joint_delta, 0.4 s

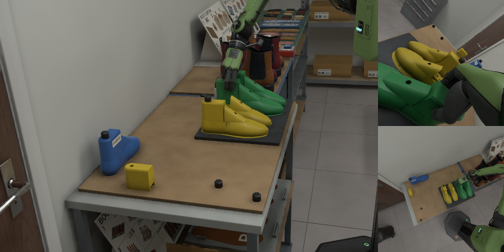R joints -47 115 102 18 61, 451 -371 130, 18 -9 -98, 49 87 0, 39, tips 15 19 124, 23 72 125, 6 73 126, -11 43 56. Torso joints 772. Base. Camera 894 1314 746, -14 -90 -41, -98 19 -7

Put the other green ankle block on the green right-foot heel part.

R499499499501499502t500499500i500502500m500502500r500500500 B500500500
